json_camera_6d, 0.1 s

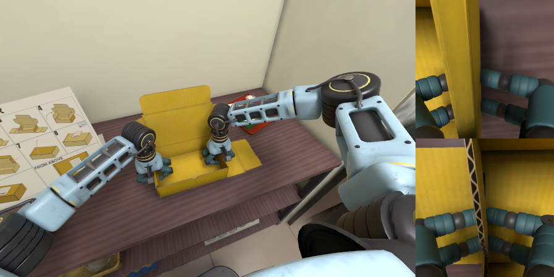R 41 90 689, 1 70 71, -95 23 -22, 0, tips 19 -6 107, 19 7 107, -19 7 108, -19 -6 107. L -193 143 636, -2 68 73, -95 21 -23, 5, tips 19 1 106, 19 -21 109, -19 -20 109, -19 1 106. Base. Camera 575, 0 -68 -74
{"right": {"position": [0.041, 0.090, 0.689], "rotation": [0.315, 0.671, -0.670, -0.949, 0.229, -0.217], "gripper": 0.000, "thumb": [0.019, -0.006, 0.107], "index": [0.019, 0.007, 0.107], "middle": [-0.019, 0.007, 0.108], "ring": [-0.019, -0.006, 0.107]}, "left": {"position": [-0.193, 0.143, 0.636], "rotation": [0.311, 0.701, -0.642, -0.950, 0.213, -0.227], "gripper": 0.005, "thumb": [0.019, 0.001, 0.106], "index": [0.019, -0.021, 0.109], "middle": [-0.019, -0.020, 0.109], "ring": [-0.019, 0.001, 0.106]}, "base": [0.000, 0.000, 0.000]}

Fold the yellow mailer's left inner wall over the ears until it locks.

{"right": {"position": [0.041, 0.093, 0.694], "rotation": [0.316, 0.690, -0.651, -0.949, 0.229, -0.218], "gripper": 0.000, "thumb": [0.019, 0.001, 0.102], "index": [0.019, -0.005, 0.099], "middle": [-0.019, -0.004, 0.099], "ring": [-0.019, 0.005, 0.099]}, "left": {"position": [-0.193, 0.142, 0.635], "rotation": [0.311, 0.698, -0.645, -0.946, 0.162, -0.281], "gripper": 0.000, "thumb": [0.019, -0.004, 0.104], "index": [0.019, -0.009, 0.102], "middle": [-0.019, -0.010, 0.103], "ring": [-0.019, -0.007, 0.101]}, "base": [0.000, 0.000, 0.000]}
